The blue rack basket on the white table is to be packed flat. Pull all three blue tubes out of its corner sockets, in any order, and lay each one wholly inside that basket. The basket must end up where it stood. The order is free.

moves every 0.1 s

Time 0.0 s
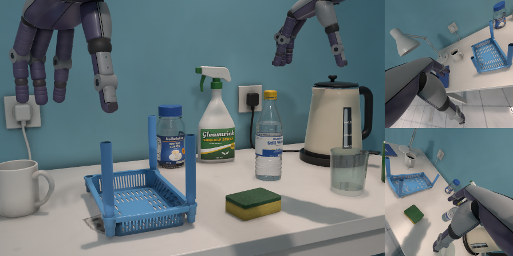C510 R553503447501600499426501568106t516488636i528615637m506616638r482616634 L467509365499600500573501432106t517512636i528385637m505384638r482384634

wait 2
Rr501490502
Rr504459498
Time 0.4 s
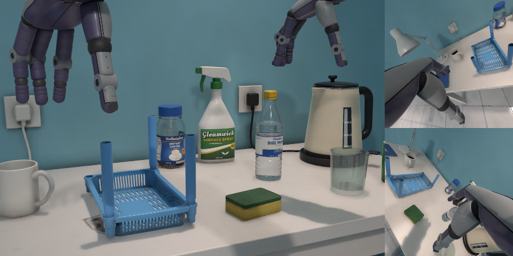C510 R553503447501600499426501568106t516488636i528615637m506616638r483614634 L467509365499600500573501432106t517512636i528385637m506384638r482384634

Rr506431479
Rr505433459
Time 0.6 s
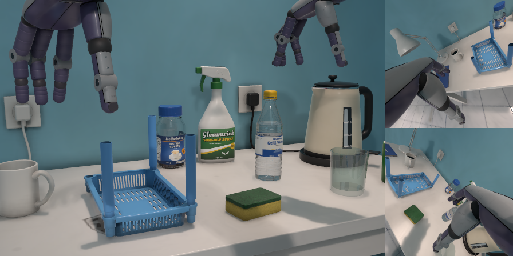C510 R553503447501600499426501568106t516488636i528615637m505616638r486573631 L467509365499600500573501432106t517512636i528385637m505384638r482384634

Rr503460465
Rr501484475
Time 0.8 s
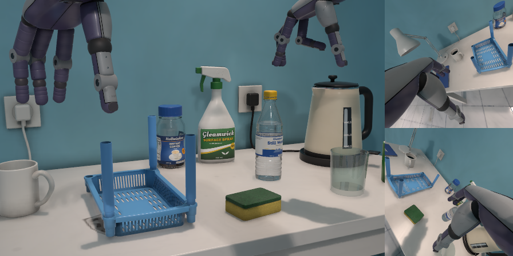C510 R553503447501600499426501568106t516488636i528615637m505616638r489536601 L467509365499600500573501432106t517512636i528385637m505384638r482384634

Rr500495488
Rr500497492
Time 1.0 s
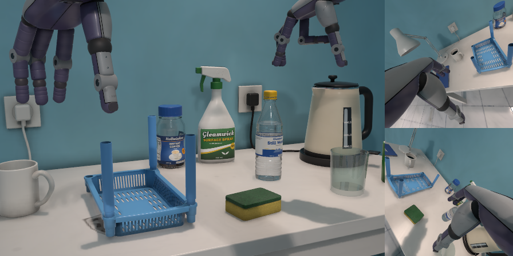C510 R553503447501600499426501568106t517488636i528615637m505616638r489532592 L467509365499600500573501432106t517512636i528385637m505384638r482384634

R497502499498500501500t500506501i499494501m500494500
R491506498496499504500t500511501i499489501m500488500
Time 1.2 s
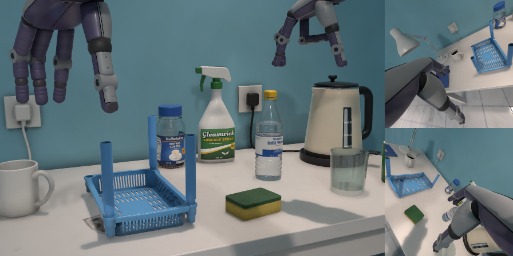C510 R552503446500600498426501568106t517489636i528613638m505614638r489531589 L467509365499600500573501432106t517512636i528385637m506384638r482384634

R484510497493497506500t500512501i499488500m500488500
R479514495490497508500t500512500i499490499m500488500
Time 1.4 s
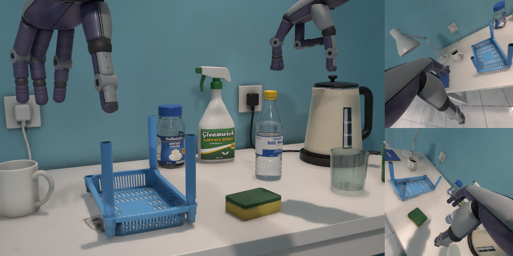C510 R549505445496600493425501566090t517498637i527604638m506605638r489531588 L467509365499600500573501432106t517512636i528385637m506384638r482384634

R475517494487497511500t500512500i499490500m500488500
R473518493486496512500t500511500i499488500m500488500
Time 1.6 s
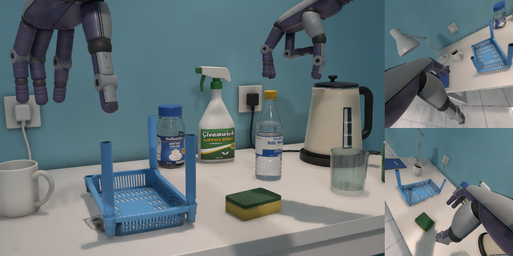C510 R543509443488598483423502564077t517505637i527598638m505598638r489531588 L467509365499600500573501432106t517512636i528385637m505384638r482384634

R471519493486496512500t500505500i500496500m500498500
R471520493485496512500t501518499i499491500m500492499r500499496
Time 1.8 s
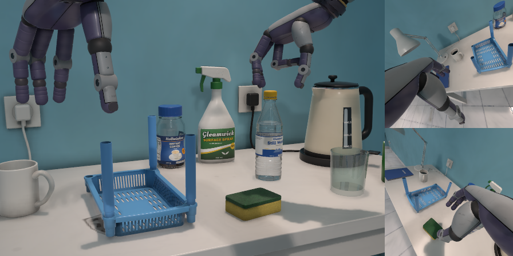C510 R538512442483595475422502562066t517510637i526592638m505593638r489531588 L467509365499600500573501432106t517512636i528385637m506384638r482384634

R471520492485496512500t500503500i500498500m500497500r500501500
R471520492485496512500t500509499i499493499m500493499r500500499
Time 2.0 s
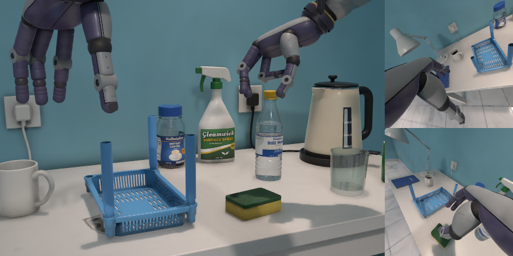C510 R530517439474589462419502559053t517519637i526588638m506589638r489530586 L467509365499600500573501432106t517512636i528385637m505384638r482384634

R470520492485496512500t499494500i500501500m500501500r500501502
R470521493485496512500m500501500r500500501
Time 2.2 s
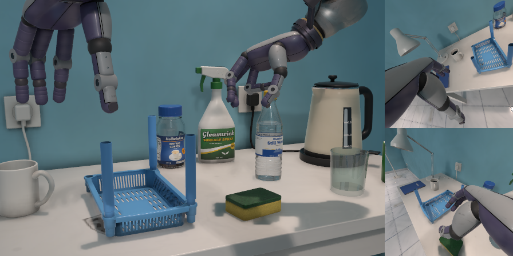C510 R523521437468581451417501556052t517519637i526587638m506588637r489531587 L467509365499600500573501432106t517512636i528385637m505384638r482384634

R470521493485496513500
R471521492485496513500t500498500
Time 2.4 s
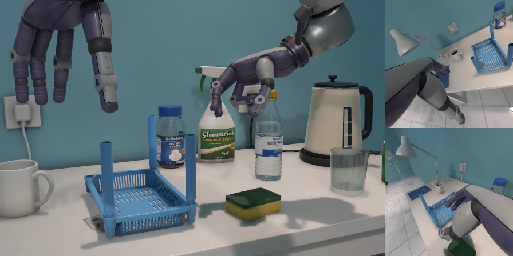C510 R516526434463572441416500554059t516514637i526589638m506589638r489531588 L467509365499600500573501432106t517512636i528385637m506384638r482384634

R473519492486496512500
R476518493487497510500
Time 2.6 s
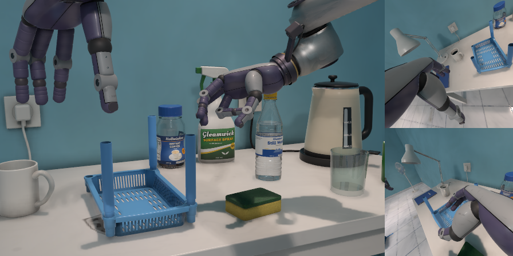C510 R510529432459562433414498551059t516514637i526589638m506589638r489531588 L467509365499600500573501432106t517512636i528385637m505384638r482384634

R481514495490498508500
R487510497493498506500
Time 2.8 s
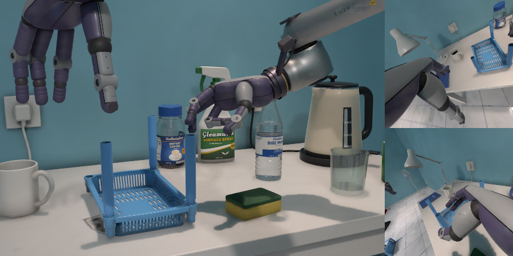C510 R506532431457556429414497550059t516514637i526589638m505589638r489531588 L467509365499600500573501432106t517512636i528385637m505384638r482384634

R493506498496499503500
R497503498498500501500
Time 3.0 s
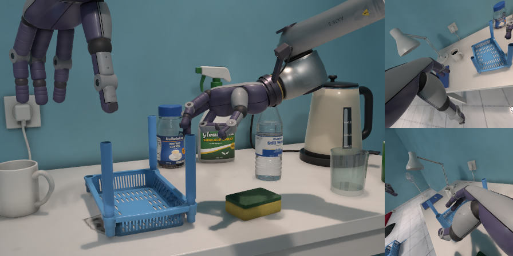C510 R503533430456551426413496549059t516514637i526589638m505589638r489531588 L467509365499600500573501432106t517512636i528385637m505384638r482384634

R499500499
R500500500
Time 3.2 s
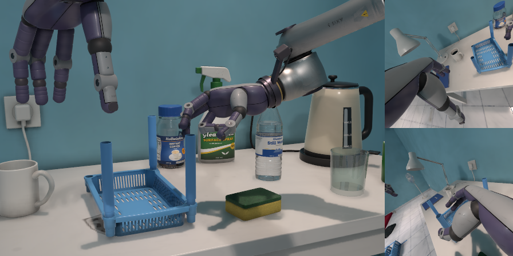C510 R503533430456550426413496549059t516514637i526589638m505589638r489531588 L467509365499600500573501432106t517512636i528385637m505384638r482384634

Rt500501500i500499500
R498502497t500507500i499494500m500494500
R495506493t500512500i499488500m500489500
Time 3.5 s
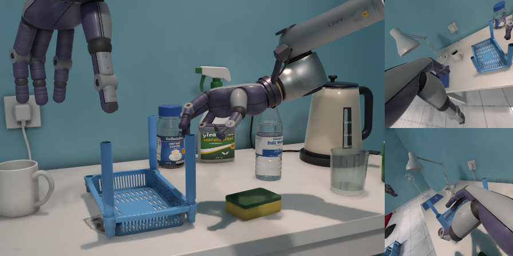C510 R503533430456550426413496549058t516514637i526589638m506589638r489531588 L467509365499600500573501432106t517512636i528385637m505384638r482384634

R492509490t500512500i499488500m500488500
R491510489t500504500i500497500m500498500
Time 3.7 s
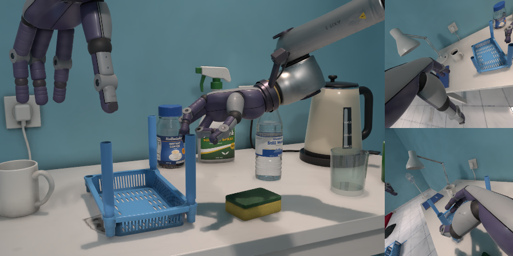C510 R501536427456550426413496549039t516524637i525579638m506579638r489531588 L467509365499600500573501432106t517512636i528385637m505384638r482384634

R493508490t501516497i499491498m500492498r500499496
R495507493t500502500i500498500m500497500r500500501
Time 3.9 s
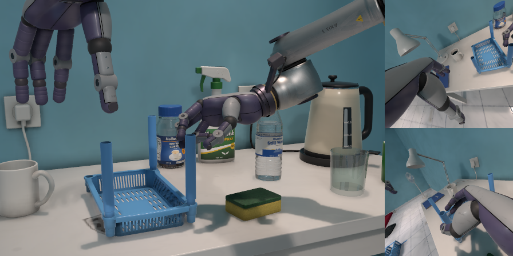C510 R500537425456550426413496549033t517528636i525577638m505578637r489531587 L467509365499600500573501432106t517512636i528385637m505384638r482384634

R497505496t501507499i499493499m500495499r500500499
R498502498t502516495i499491497m500491497r500499496
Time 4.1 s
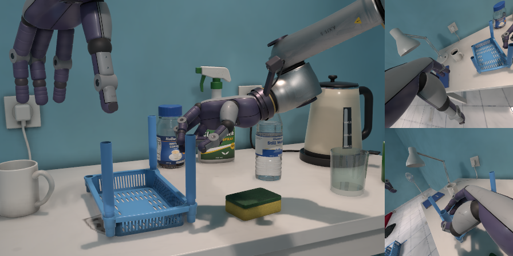C510 R499539424456550426413496549026t517531636i524573638m506574637r489530587 L467509365499600500573501432106t517512636i528385637m505384638r482384634

Rt500496501i500502500m500501501r500500501
hold
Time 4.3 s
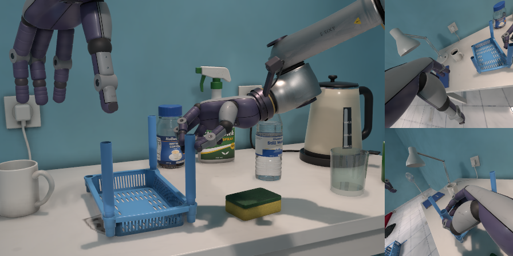C510 R499539424456550426413496549016t518538634i524571637m506570635r489530585 L467509365499600500573501432106t517512636i528385637m506384638r482384634

Rt499487503i501506502
Rt499502501i500498501m500496501
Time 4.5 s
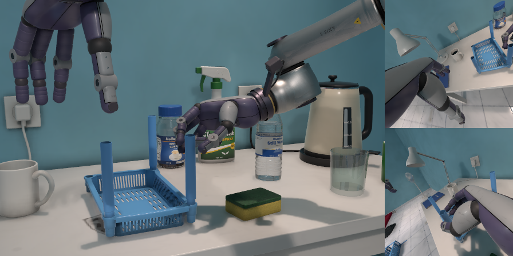C510 R499539424456550426413496549028t517530637i525574637m505574638r489530588 L467509365499600500573501432106t517512636i528385637m506384638r482384634

Rt500506500i499490500m500495500
Rt500508500i499494500m500495500
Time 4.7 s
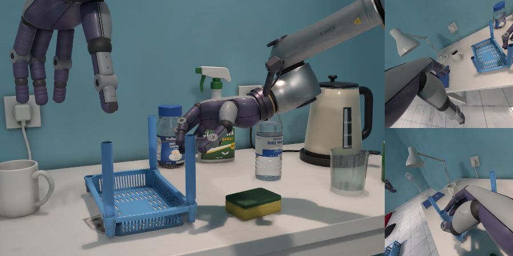C510 R499539424456550426413496549023t516532637i524571638m506571638r489530588 L467509365499600500573501432106t517512636i528385637m505384638r482384634

Rt500506500i499494500m500495500
Rt500504499i500498499m500498499r500500499
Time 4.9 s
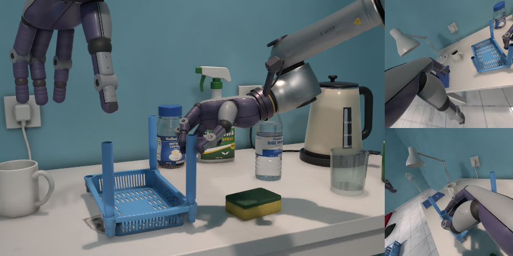C510 R499539424456550426413496549017t517535637i524568638m506569638r489530588 L467509365499600500573501432106t517512636i528385637m506384638r482384634

Rt501507497i500496498m500497498r500499496
Rt501510497i500495498m500496498r500498495
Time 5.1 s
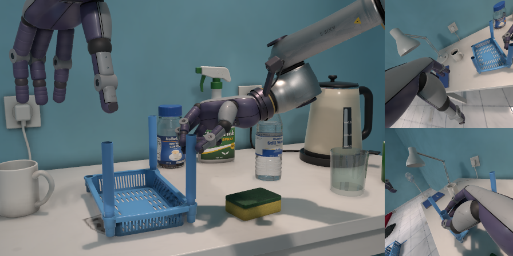C510 R499539424456550426413496549015t516536637i524568638m505567637r489530588 L467509365499600500573501432106t517512636i528385637m505384638r482384634

Rr500499495
R500499500i500494499r500499495
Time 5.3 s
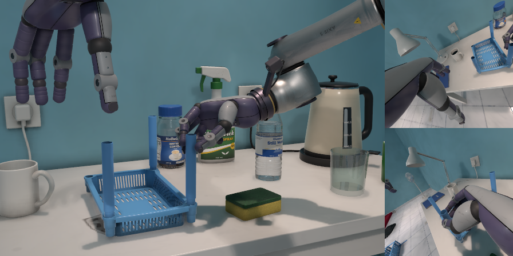C510 R499539424456550426413496549013t517537636i524568638m505566637r489529583 L467509365499600500573501432106t517512636i528385637m505384638r482384634

R500497500i499493498r500499495
R500495500m500496499r500499495
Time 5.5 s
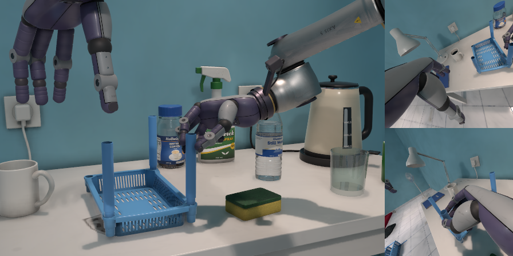C510 R499538424456550426413496549013t517537637i524568638m506566637r489529580 L467509365499600500573501432106t517512636i528385637m505384638r482384634

R500493500t501509497r500499495
R500491500r500499495
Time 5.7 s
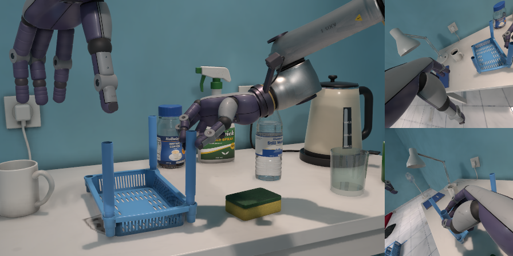C510 R499537424456550426413496549013t517537637i524567638m505566637r489528578 L467509365499600500573501432106t517512636i528385637m506384638r482384634

R500488499r500500495
R500489500
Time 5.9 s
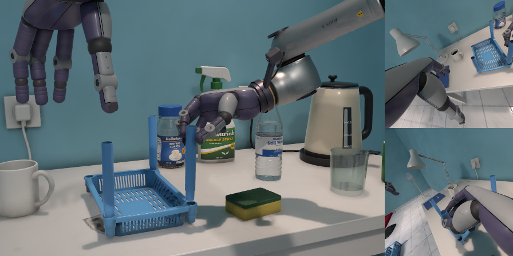C510 R499535424456550426413496549013t517537636i524567638m506565637r489527574 L467509365499600500573501432106t517512636i528385637m506384638r482384634

R500494500r500500497
hold
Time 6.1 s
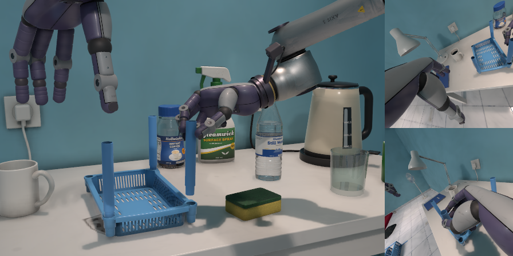C510 R499533424456550426413496549013t517537636i524567638m505565637r489528572 L467509365499600500573501432106t517512636i528385637m506384638r482384634

hold
hold
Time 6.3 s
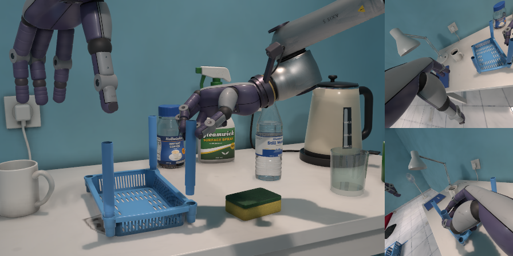C510 R499533424456550426413496549013t517537636i524567638m505565637r489527571 L467509365499600500573501432106t517512636i528385637m505384638r482384634

R499500501503499499500
R497499502507498498500
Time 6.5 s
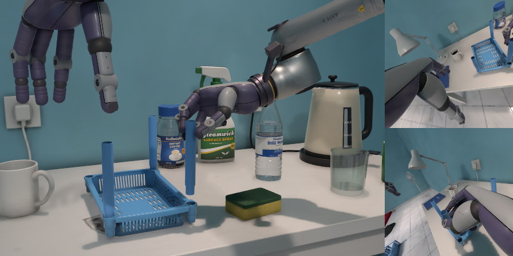C510 R498533424457553427413495548013t517537636i524567638m505565637r489527571 L467509365499600500573501432106t517512636i528385637m505384638r482384634

R495498503511497498500
R493498504515496497500
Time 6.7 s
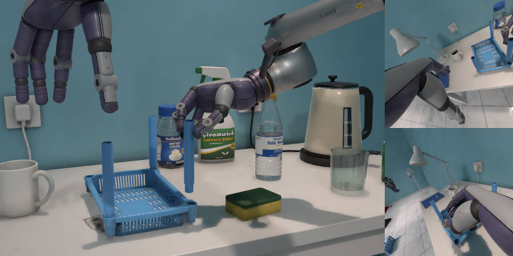C510 R497533425460560431411492545013t517537636i524567638m506565637r489527571 L467509365499600500573501432106t517512636i528385637m505384638r482384634

R492498504517495496500
R492498504518495495500
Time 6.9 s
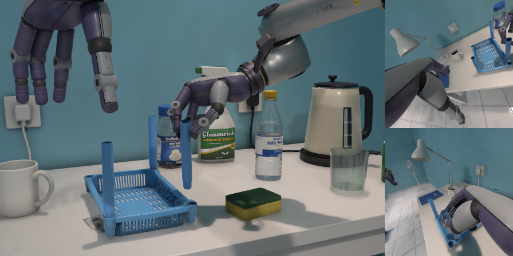C510 R496533426465570438409489540013t517537636i524567638m505565637r489527571 L467509365499600500573501432106t517512636i528385637m506384638r482384634

R492498504518495495500
R491498504518495496500
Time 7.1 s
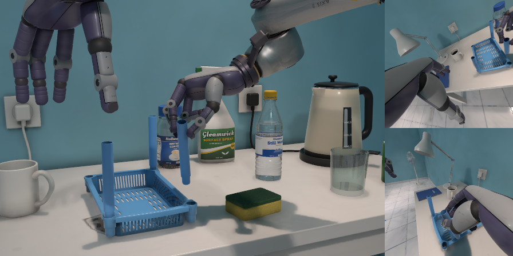C510 R494533428469579447407487535013t517537636i524567638m505565637r489527571 L467509365499600500573501432106t517512636i528385637m506384638r482384634

R491500504518495496500
R490502504519495495500
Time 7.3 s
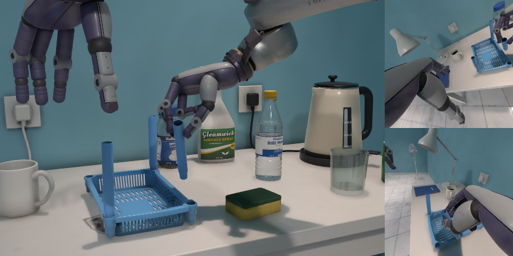C510 R493533429473585455406486531013t517537636i524567638m505565637r489527571 L467509365499600500573501432106t517512636i528385637m506384638r482384634

R489504504519495495500
R489506504518495496500
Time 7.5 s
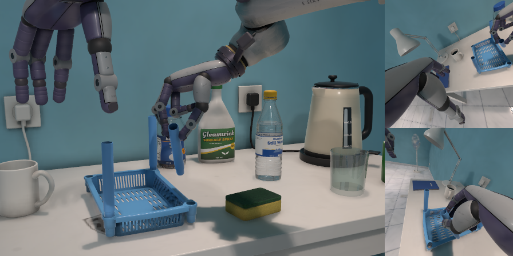C510 R490534430478593470404485523013t517537636i524567638m505565637r489527571 L467509365499600500573501432106t517512636i528385637m505384638r482384634

R489508504518495496500
R488510504518495495500
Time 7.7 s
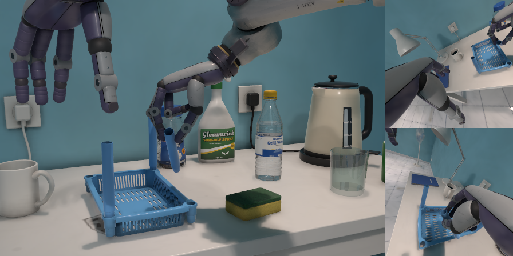C510 R488537432482597481403485517013t517537636i524567638m506565637r489527571 L467509365499600500573501432106t517512636i528385637m505384638r482384634

R486512504519495495500
R486515505519495496500
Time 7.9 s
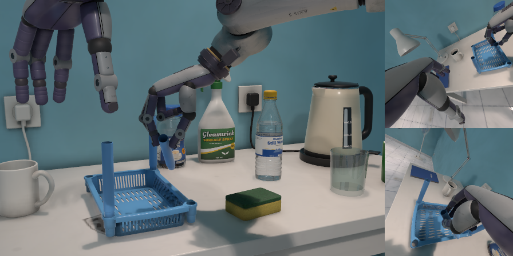C510 R485540433486599495401487511013t517537636i524567638m506565637r489527571 L467509365499600500573501432106t517512636i528385637m505384638r482384634

R486517505518495496500
R485518505518495496500
